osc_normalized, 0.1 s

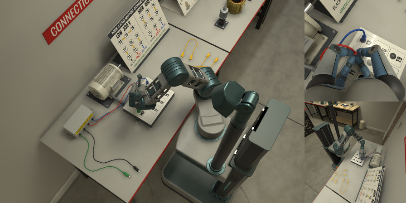R 484 -2 63, 31 -52 -80, -89 14 -43, 8, tips 0 -18 155, 17 0 156, 0 9 152, -9 0 152. Base. Camera -76 613 1539, 29 -36 -89, -83 -55 -5

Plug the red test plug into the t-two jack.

[0.000, 0.000, 0.000, 0.000, 0.000, 0.000, 0.78, 0.000, -0.051, 0.025, 0.088, 0.000, 0.038, 0.000, 0.076, 0.032, -0.076, 0.000, 0.032, 0.000, 0.000, 0.000]
